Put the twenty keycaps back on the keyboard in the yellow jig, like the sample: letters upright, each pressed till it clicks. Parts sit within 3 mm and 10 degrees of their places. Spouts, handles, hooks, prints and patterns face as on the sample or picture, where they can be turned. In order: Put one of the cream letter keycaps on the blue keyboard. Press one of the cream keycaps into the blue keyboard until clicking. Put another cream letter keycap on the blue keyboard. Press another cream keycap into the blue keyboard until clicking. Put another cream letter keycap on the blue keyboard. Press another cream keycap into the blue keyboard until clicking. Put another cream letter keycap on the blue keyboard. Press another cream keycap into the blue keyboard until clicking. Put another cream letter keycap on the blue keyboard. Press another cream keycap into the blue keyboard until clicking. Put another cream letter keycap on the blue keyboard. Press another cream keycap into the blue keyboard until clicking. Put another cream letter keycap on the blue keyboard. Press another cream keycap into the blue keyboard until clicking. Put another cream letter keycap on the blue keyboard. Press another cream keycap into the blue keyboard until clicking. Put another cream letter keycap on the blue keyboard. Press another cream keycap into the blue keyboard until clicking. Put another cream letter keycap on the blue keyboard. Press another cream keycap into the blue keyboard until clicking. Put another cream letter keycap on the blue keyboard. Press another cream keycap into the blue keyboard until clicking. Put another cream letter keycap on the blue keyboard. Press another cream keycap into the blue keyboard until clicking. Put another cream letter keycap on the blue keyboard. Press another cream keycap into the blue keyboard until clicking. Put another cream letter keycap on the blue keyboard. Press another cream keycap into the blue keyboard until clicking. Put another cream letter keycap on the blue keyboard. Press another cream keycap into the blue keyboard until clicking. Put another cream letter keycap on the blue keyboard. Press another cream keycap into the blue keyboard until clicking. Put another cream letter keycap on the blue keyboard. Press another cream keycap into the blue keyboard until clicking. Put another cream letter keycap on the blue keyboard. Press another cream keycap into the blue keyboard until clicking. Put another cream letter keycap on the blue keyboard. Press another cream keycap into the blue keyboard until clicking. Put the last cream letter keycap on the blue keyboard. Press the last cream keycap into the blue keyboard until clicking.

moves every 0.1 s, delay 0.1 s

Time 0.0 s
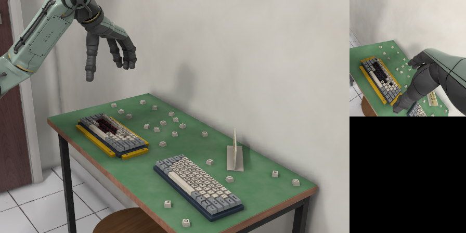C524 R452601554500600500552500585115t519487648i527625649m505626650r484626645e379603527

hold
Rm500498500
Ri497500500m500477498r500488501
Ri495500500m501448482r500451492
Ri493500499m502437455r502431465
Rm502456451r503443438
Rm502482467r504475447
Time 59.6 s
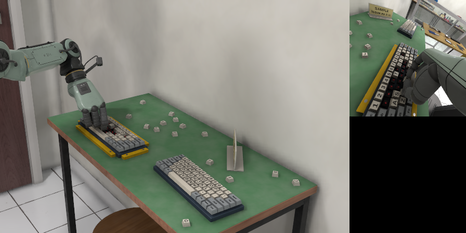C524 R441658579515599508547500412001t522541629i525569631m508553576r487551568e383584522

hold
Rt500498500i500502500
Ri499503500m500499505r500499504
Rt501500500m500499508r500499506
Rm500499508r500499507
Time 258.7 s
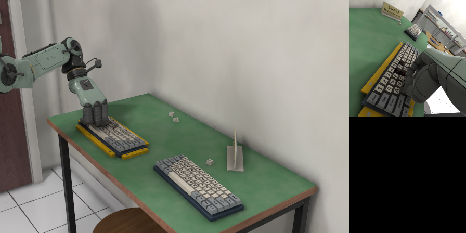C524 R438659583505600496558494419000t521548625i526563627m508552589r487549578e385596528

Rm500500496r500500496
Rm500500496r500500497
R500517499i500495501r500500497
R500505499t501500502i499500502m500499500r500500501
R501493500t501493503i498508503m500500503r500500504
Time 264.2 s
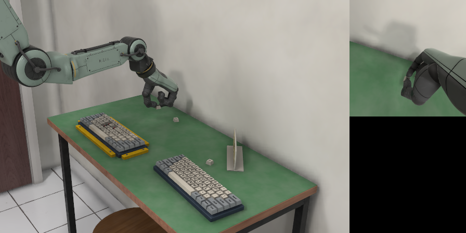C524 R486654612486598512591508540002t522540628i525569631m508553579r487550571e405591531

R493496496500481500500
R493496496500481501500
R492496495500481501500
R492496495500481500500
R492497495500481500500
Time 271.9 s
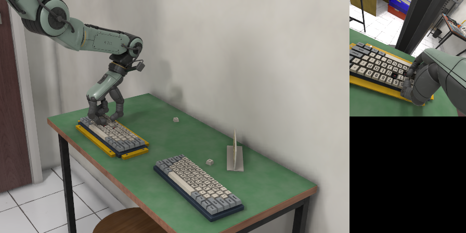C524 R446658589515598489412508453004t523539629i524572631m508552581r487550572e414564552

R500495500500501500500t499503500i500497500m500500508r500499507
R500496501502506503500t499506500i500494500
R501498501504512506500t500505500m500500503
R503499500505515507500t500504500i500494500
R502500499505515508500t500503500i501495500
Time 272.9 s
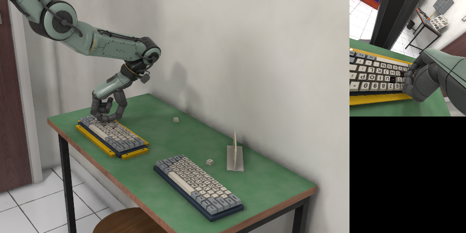C524 R446657589497600500401497487000t522547629i525563631m508552589r487549580e421565546

R500512500500506500500
R500516499t500502499i500497499m500500496r500500497
R499520498t500504499i500496500m500500496r500500497
R499519498t501505500i500495500m500500496r500500497
Rm500500496r500500497
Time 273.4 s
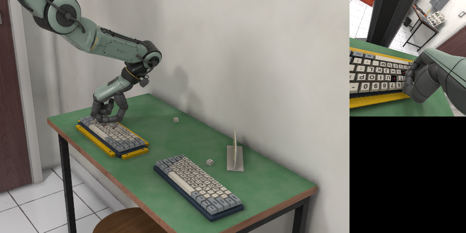C524 R446659590497600500400497492000t522548625i526562627m508552583r487549574e424561548

R499518498500500500500m500500496r500501497
Rm500500496r500501497
hold
R499517498m500501498r500501498
R499509498t501500502i500499503m500500502r500500501
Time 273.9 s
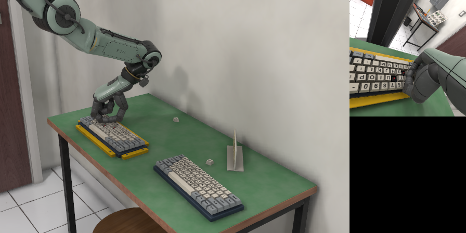C524 R447659590497600500400497492000t522548625i526563627m508553577r487550570e424562547

R499500498t500493503i498508504m500500508r500499506
R499492498t501487504i498515503m500499507r500497508
R502489496500505500500t500488503i498515502m500500504r500499508
R506490494500510500500t500493501m500499504
R509495492499515500500m500500506
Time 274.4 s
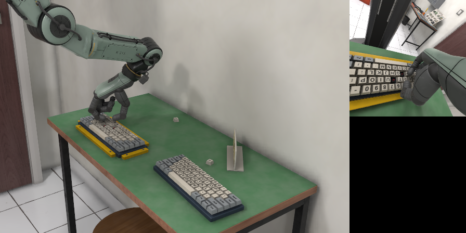C524 R447656589497600500400497498009t522536629i524577630m508552584r487548578e420567543

R513498492499518500500t500500499
R513499491499519500500
R513499491499518499500i500499500
R512499490499518499500
R512499491500519500500
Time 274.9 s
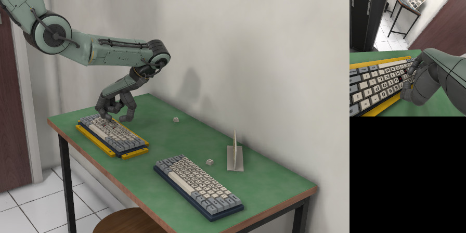C524 R454655584498600499405498531010t522535628i523578630m508552590r487548579e419570534

R513500491499519500500
R513501491499519500500
R513500491499519500500
R512500491499518499500
R512500491499518499500
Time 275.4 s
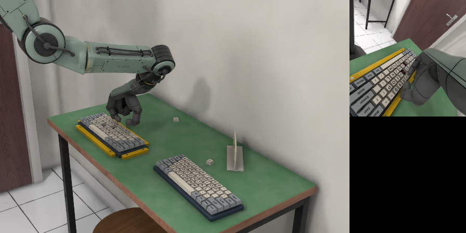C524 R461654579497600498422499563010t522535628i523577630m508552590r487548579e417574526

R513500491499519500500
R513501491499519500500
R513501491499519500500
R512501491499519500500
R513500491499518500500
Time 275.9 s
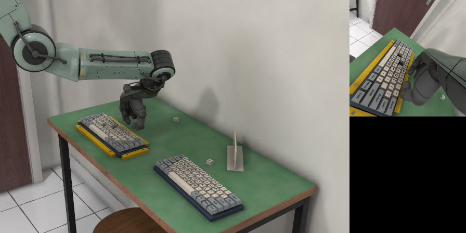C524 R468654574496600497450500587010t522535628i523577630m508552590r487548579e413577520

R513501491499518500500
R513500491500519500500
R513500491500519500500
R512501491499518500500
R513501491499518500500
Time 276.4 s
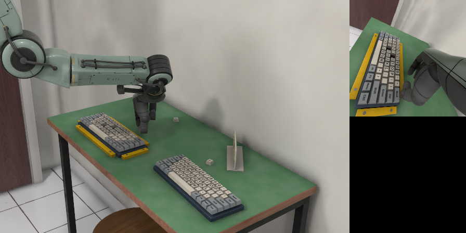C524 R475655569494600498483501599010t522535628i523577630m508552590r487548579e409579515

R513501490499519501500
R513500490499519501500
R513501491499519500500
R513501491500519500500
R512501491500519500500
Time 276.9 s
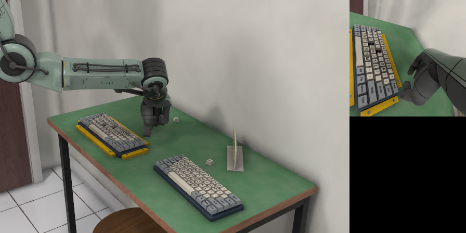C524 R482655563492600499519502598010t522535628i523577630m508552590r487548579e405581512

R513501491499519500500
R512501491499518501500
R513501491500518501500
R513501491500519500500
R513501490500519500500
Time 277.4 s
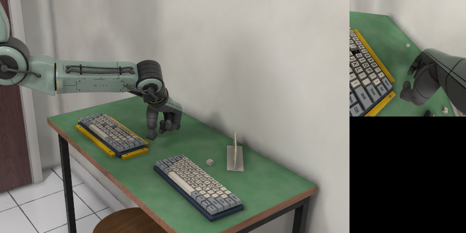C524 R489655558490599502553503585010t522535628i523577630m508552590r487548579e401582510

R512501491500519501500
R512501491500519501500
R513501491499518500500
R513501491499518500500
R512501491500519501500
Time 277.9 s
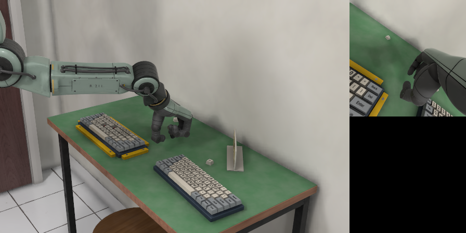C524 R496656553490599506579504561010t522535628i523577630m508552590r487548579e398583509

R512501491500519501500
R512501491500519500500
R512501490500519500500
R512501490500519500500
R513501491500519500500
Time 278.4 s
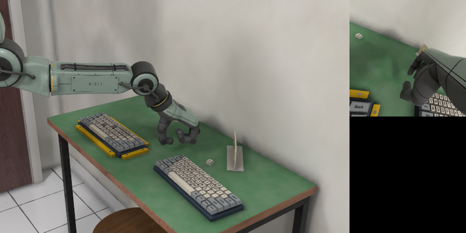C524 R503656548491599511596505528010t522535628i523577630m508552590r487548579e398583509

R513501491500518500500
R512501491500518501500
R512502491501519501500
R512502491501519500500
R512502491500519500500
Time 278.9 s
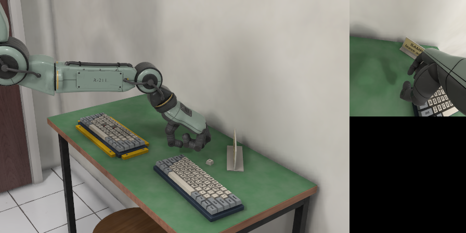C524 R510657543494599515600507493010t522535628i523577630m508552590r487548579e401582510

R512501491500519500500
R513501490500519500500
R512502490500519500500
R512502492501519500500
R511503491501519500500
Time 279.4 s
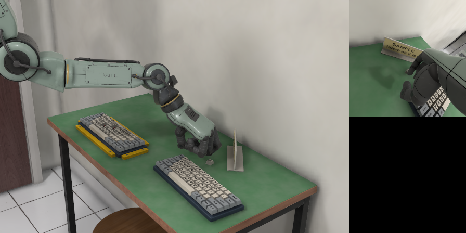C524 R517658538500599517591507458010t522535628i523577630m508552590r487548579e406580513

R512502491500519500500
R511504492500517500500
R510504494500514500500
R505503496500508500500
hold
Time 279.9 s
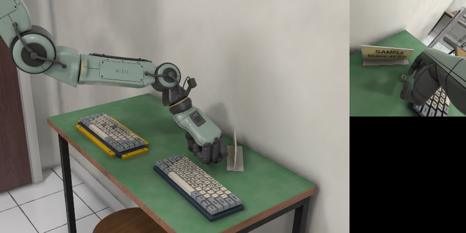C524 R523660534505598518574508433010t522535628i523577630m508552590r487548579e415577516

hold
hold
R504504501500500500500
R508508502500501500500t500501500i500499500
R507508502t500501500
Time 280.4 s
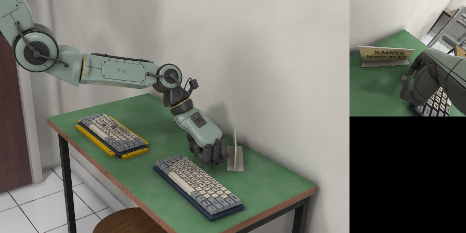C524 R524661534506598517573508432010t522535628i523577630m508552590r487548579e417576517

R503506502t500502499i500497499m500500498r500500498
R500504501t500502500i500498500m500501500r500500501
Rt500501500i500499500r500500501
Rt500502499i500498499m500500497r500500497
Rt500501500i500498500m500500501r499500500
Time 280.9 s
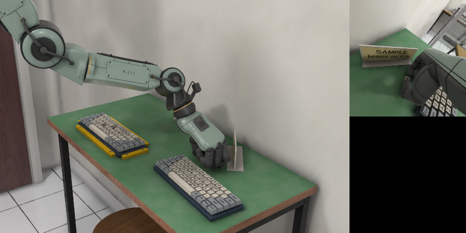C524 R525664534506598517573508432007t522538628i524575630m508553589r487548580e420574518

Rt500503501i500496501m500500501r500500501
Ri500496501
Rt500503500i501496500
Rt500503500
Rt500500499
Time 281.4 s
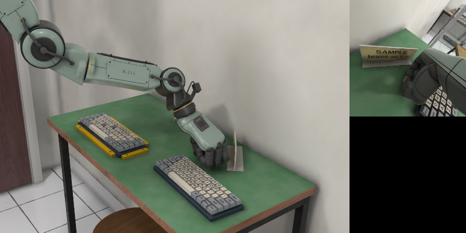C524 R525664534506598517573508432002t522541629i524570631m508553589r487549580e420574518

Rt500502498i500497498m500500497r500500497
Rm500499496r500500496
R500499500500499500500t500503499i500496498m500500496
R497496502500494500500m500500496r500500497
R494494504500489500500m500500496r500500497
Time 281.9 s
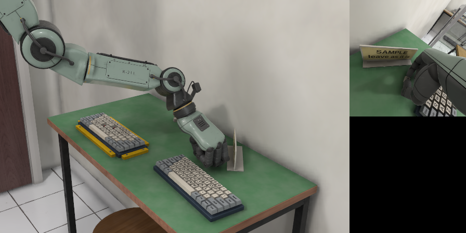C524 R525663535506598517574508433002t522540628i524570630m508552585r487549576e420574518

R491495505500485500500m500500496r500500497
R490495506501483500500m500500497r500501497
R489496506501481500500
R490496507500481500500
R490497507500481500500t501504499m500501499r500501499
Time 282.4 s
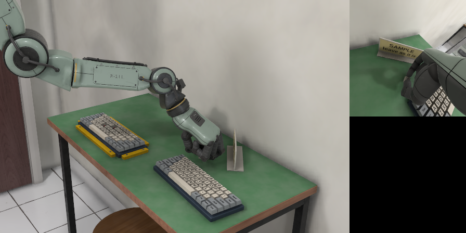C524 R520661538500598518591508459002t522540629i524569630m508553580r487550571e412578514

R490497507501481500500
R489497506501481500500
R489497507500481500500
R490497507500481500500
R489497507501481500500
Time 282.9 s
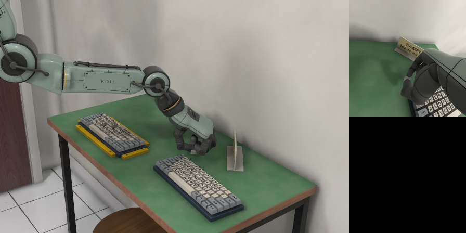C524 R514659542494598517600508494002t523540629i524570631m508553579r487550571e406581511

R489497507501481500500
R490498507500481501500
R490497507500482501500
R490497507500481500500
R489498507500481500500
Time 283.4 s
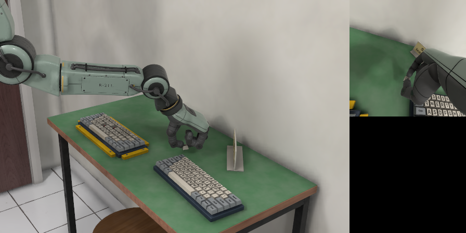C524 R508657546488598513595508529002t523540629i524570631m508553579r487550571e405581509

R489498507501481500500
R490497507501481500500
R490497507500481501500
R490498507500481501500
R489498508500482500500
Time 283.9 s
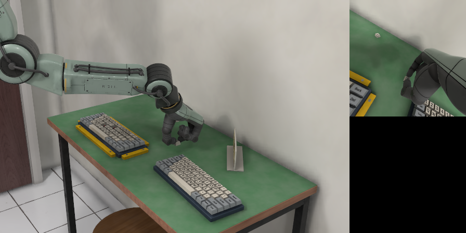C524 R502656549484598508579508561002t523540629i524570631m508553579r487550571e407581509

R489498508500482500500
R489498508501481501500
R489498507501481501500
R489498507500481500500
R489498507500481500500
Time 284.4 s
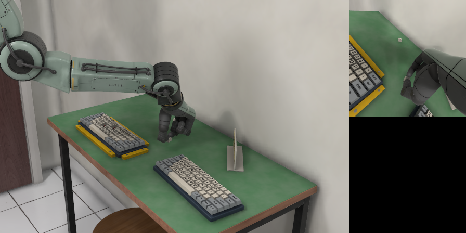C524 R495655553482598502552508585002t523540629i524570631m508553579r487550571e411579510

R489498507500482501500
R489498507500482501500
R490498508500481500500
R488498508500481500500
R489498507500481501500
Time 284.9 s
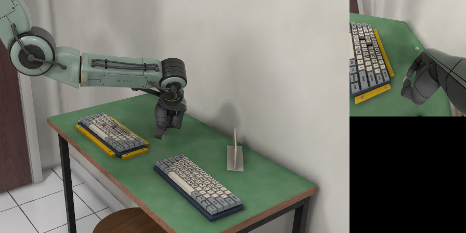C524 R489654557483598495518508598002t523540629i524570631m508553579r487550571e416577512

R489498507500481501500
R489498508500482501500
R489498507500482500500
R488499507500481500500
R488498507500481500500
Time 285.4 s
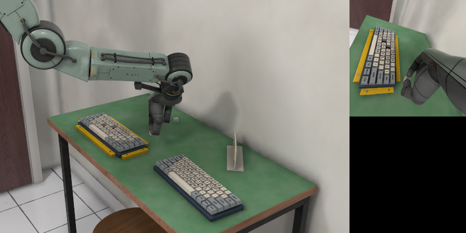C524 R483653561486598489483508598002t523540629i524570631m508553579r487550571e421574516

R489498507500482501500
R488499508500481501500
R489499507500481500500
R488499507500482500500
R488498507500482501500
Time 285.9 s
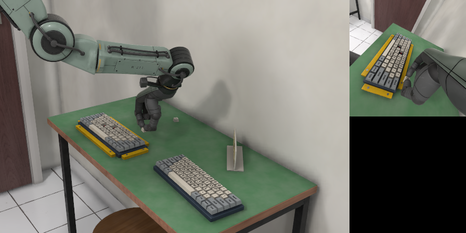C524 R477653565490598484449509586002t523540629i524570631m508553579r487550571e425571521

R489498507500481501500
R489499507500481500500
R488499507500481500500
R488499507500481500500
R488499507500482500500
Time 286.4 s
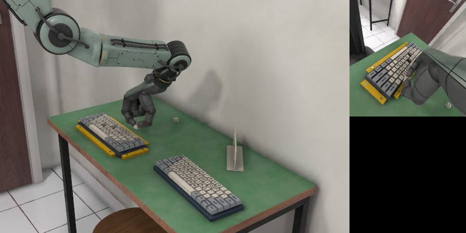C524 R471652569496598482422508562002t523540629i524570631m508553579r487550571e427568528

R488499507500482501500
R488499507500481501500
R489499507500481500500
R488499507500482500500
R488500507500482500500
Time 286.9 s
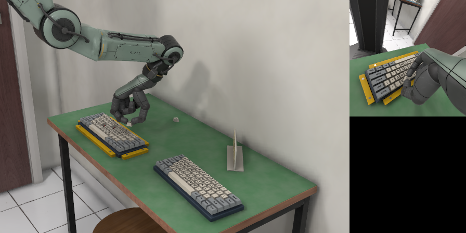C524 R465652573503598482405508530002t523540629i524570631m508553579r487550571e426567534

R488500506499481500500t500504498i500497499
R488500506499481500500
R488500507500482500500
R488501507500482500500
R488501506500481501500
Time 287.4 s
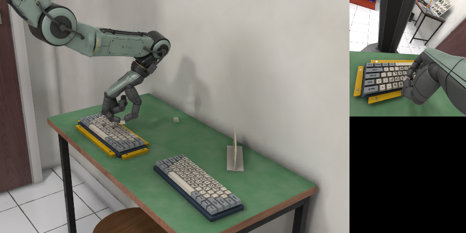C524 R459652577509598484400508495002t522541629i524570631m508553579r487550571e422567540

R489501506500481501500
R489502506500482500500
R489503506500482500500
R490505505500484500500
R492506504500488500500
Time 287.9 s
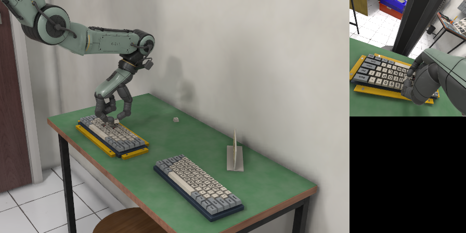C524 R453653580513598488408508461002t522541629i524570631m508553579r487550571e416568545

R495505502500494500500
hold
R500500500500500500500
hold
R500500500i501496498
R500503500t501506497i501494497m500500498r500501498
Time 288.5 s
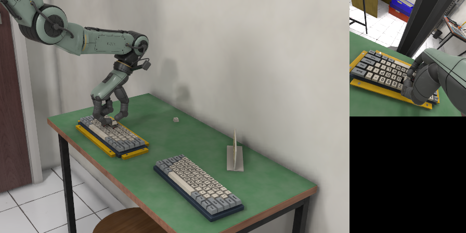C524 R451654581515598489412508453002t522541629i524570631m508553579r487550571e414568546

R501505500
R501506500t501507497m500500498r500501498
R500505500
R500504501m500501499
R500503501t500505498i501495498m500500499
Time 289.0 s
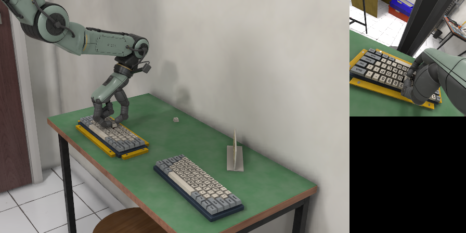C524 R451657581514598489412508453002t522541629i524570631m508554577r487552568e415567547

R500502500t500502499i500498499m500499500
Rt500499500i500501500m500499501
Rm500500501
Rt500498500i499503500m500500502r500499502
Rt500499500m500499507r500498506
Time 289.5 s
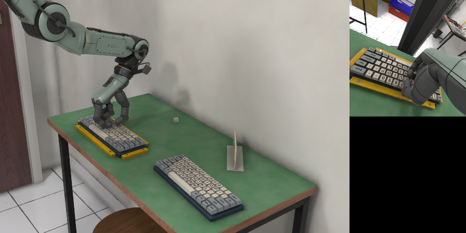C524 R451658581515598489412508453002t522540629i524570631m508553577r487552568e415566548

Rt500501500i500502500m500500507r500497508
R500497500t500501500m500500507r500498507
R500495500t500503500i500498500m499500507r500499506
R500496500502504503500t500505500i501495500
R501498500504509506500i501495500
